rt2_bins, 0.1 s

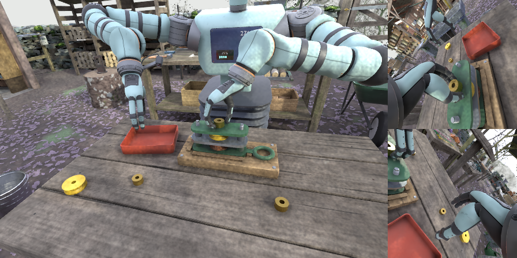R 519 -201 144, 1 0 -100, 92 39 0, 72, tips 12 -3 104, 18 81 105, 3 82 105. L 467 0 122, 0 2 -100, -58 81 1, 31, tips 13 -17 105, 18 -60 105, 3 -61 105. Base. Camera 932 80 377, -82 -27 -50, -28 96 -7

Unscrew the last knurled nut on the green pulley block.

0 128 128 128 128 128 128 29 128 128 128 128 128 128 128 128 128 128 128 128 129 128 85 169 128 126 128 128 129 128 128 128 128 128 128 128
